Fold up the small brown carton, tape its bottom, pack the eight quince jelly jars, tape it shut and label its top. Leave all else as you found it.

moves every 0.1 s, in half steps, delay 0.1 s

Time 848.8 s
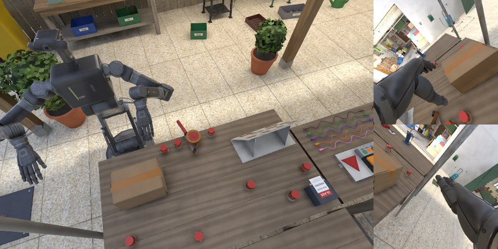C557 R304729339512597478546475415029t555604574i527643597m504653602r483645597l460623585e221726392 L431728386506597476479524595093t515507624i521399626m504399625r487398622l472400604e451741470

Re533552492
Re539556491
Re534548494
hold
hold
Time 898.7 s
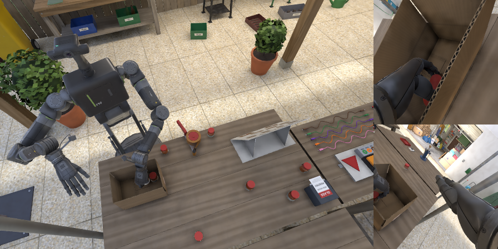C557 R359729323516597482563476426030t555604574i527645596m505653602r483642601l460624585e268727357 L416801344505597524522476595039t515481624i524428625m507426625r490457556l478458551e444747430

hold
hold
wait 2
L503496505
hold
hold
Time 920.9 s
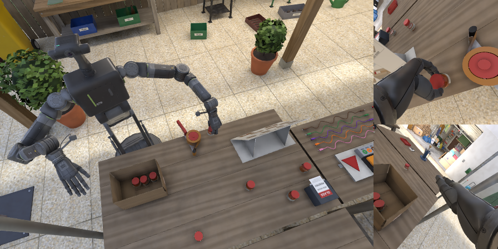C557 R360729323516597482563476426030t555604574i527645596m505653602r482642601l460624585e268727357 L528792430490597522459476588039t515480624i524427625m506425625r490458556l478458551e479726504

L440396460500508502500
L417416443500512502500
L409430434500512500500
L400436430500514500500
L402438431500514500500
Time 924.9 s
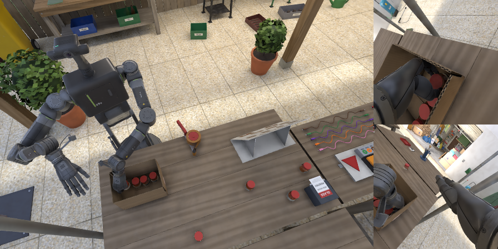C557 R359729323516597482563476426030t555604574i527645596m505653602r483642601l460624585e268727357 L387797335505597524522475595039t515480624i524427625m506425625r490457556l478458551e430732414

L499522504
L499510504
hold
L501496502
hold
hold
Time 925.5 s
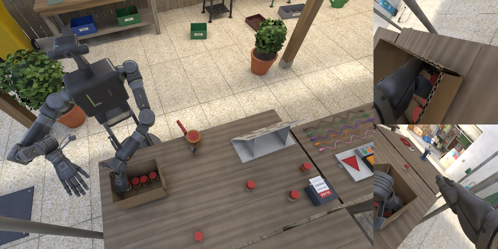C557 R359729323516597482563476426030t555604574i527645596m505653602r483642601l460624585e268727357 L387801335505597524522476595039t515480624i524427625m506425625r490457556l478458551e429734414

L501496502
hold
Rr500499500 L503496505
Rr500503496
Lt500481496
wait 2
L500498502t500490498i500504499m500506498
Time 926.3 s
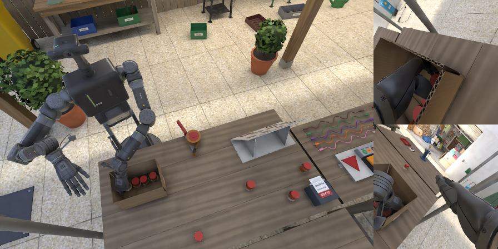C557 R359729323516597482563476426030t555604574i527645596m505653602r483642601l460624585e268727357 L387801336505597524522476595039t514480624i524427625m506425625r490457556l478458551e430734414

L501498502t501500500i500499500m500501500
Lt501501500m500499500
Lt500501500i500498500m500498500
Lt500501500i500498500m500498500
Lt500502500i500497500m500497500
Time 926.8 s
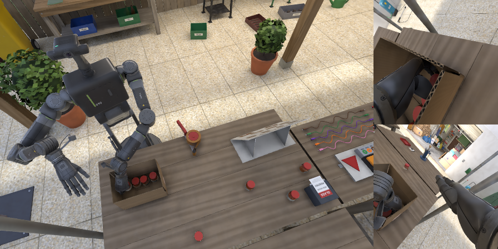C557 R359729323516597482563476426030t555604574i527645596m505653602r483642601l460624585e268727357 L387802336505597524522476595043t515482624i524425625m506423625r490457556l478458551e430734414

Lt500506500i500494500m500495500r500502504l501502502
Li500494500l501502503
Li500496500r500502507l501502504
Li500499500r500500504l500501505
Lr500500504
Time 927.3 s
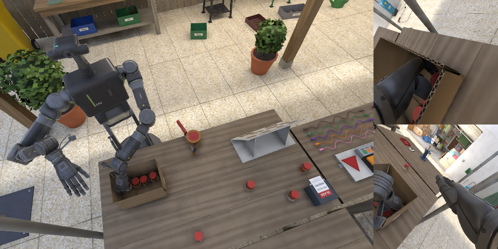C557 R359729323516597482563476426030t555604574i527645596m505653602r483642601l460624585e268727357 L387802336505597524522476595055t515488624i524418625m506418625r490459561l479461555e430734414

Ll500500503
Lr500500502
Ll500500502
Lm501500500r500501501
L500494502
Rr500499500 L500472502r500501501
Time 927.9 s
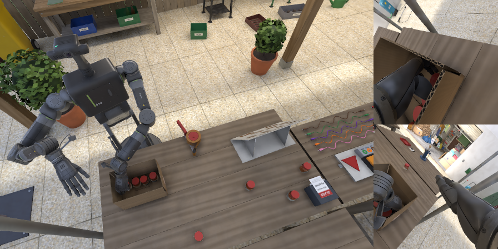C557 R359729323516597482563476426030t555604574i527645596m505653602r483642601l460624585e268727357 L387801336505597524522476595055t515488624i524418625m506418625r490460565l478461560e430734414

Rr499503496 L500442502
L501408502
L505388503
L510372502e523434491
Rr500503496 L512366503e521412489
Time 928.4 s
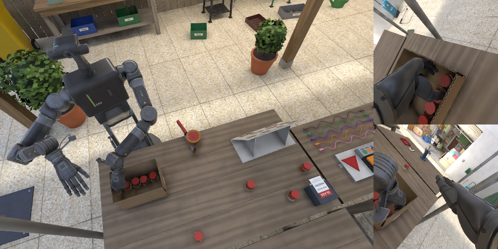C557 R359729323516597482563476426030t555604574i527645596m505653602r482642601l460624585e268727357 L388780335505597523522476595055t515488624i524418625m507418625r490460566l478461560e435724413

L518362500e522406495
L528366505500498500500e519426498
L545376517496496499500
L564388534494490499500
L585418556488484499500
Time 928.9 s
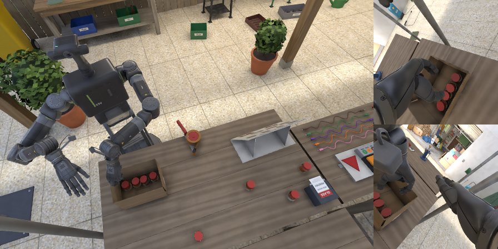C557 R359729323516597482563476426030t555604574i527645596m505653602r483642601l460624585e268727357 L396749338505598521518478596055t515488624i524418625m507418625r490460566l478461560e444706415

L598446571485480501500
L609464584482476500500
L609472586482476498500
L609476586482474498500e585498605
L607478586482474498500e576496611
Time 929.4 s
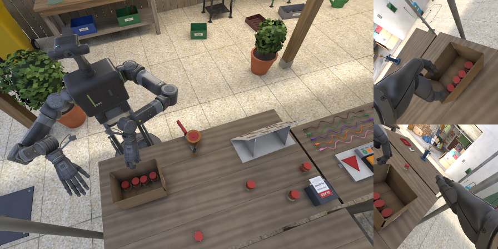C557 R360729323516597482563476426030t555604574i527645596m505653602r483642601l460624585e268727358 L422739356504600507499493600055t515488624i524418625m507418625r490460566l478461560e469705438

L605476583482476498500e566498617
L607480586482476498500e556506623
L609474586482476498500e547504629
L607478586482476498500e536502632
L605478585482476498500
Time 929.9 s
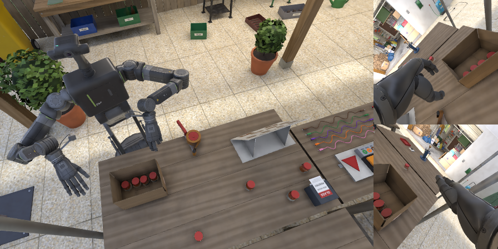C557 R360729323516597482563476426030t555604574i527645596m505653602r483642601l460624585e268727358 L448734376506599491478510597055t515488624i524418625m507418625r490460566l478461560e482706469

L605476583482476498500
L593480576484478498500
L581482565486480499500
L560484550490486500500
L543488535494490501500
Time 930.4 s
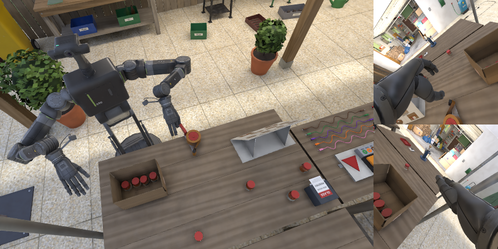C557 R360729323516597482563476426030t555604574i527645596m505653602r483642601l460624585e268727357 L470729393509597479462523590055t515488624i524418625m507418625r490460566l478461560e483706497

L522494518496494499500
hold
hold
hold
hold
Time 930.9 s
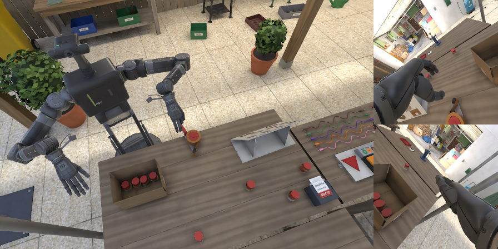C557 R360729323516597482563476426030t555604574i527645596m505653602r483642601l460624585e268727357 L473729395510597478460524588055t515488624i524418625m507418625r490460566l478461560e483706501

L500498502
hold
L498498501
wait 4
Le499516494
Le500532490
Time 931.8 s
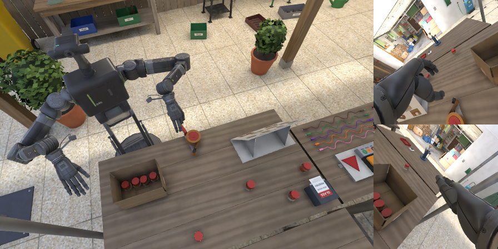C557 R360729323516597482563476426030t555604574i527645596m505653602r483642601l460624585e268727358 L473729395510597478460524588055t515488624i524418625m507418625r490460566l478461560e483707500

Le499542485
Le499544487
Le498544485
Le497548481
Le494554474
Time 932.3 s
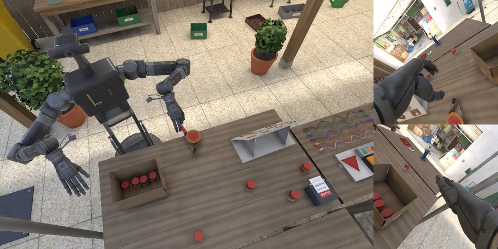C557 R360729323516597482563476426030t555604574i527645596m505653602r483642601l460624585e268727358 L473729395510597478460525588055t515488624i524418625m507418625r490460566l478461560e482718497

Le491558471
Le488558466
Le484562463
Le480568456
Le478564455
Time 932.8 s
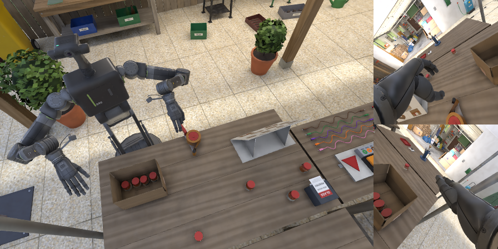C557 R360729323516597482563476426030t555604574i527645596m505653602r483642601l460624585e268727357 L473729395510597478460524588055t515488624i524418625m507418625r490460566l478461560e479733489

Le483544467
hold
L500498502
hold
Rr500499500
Rr500503496
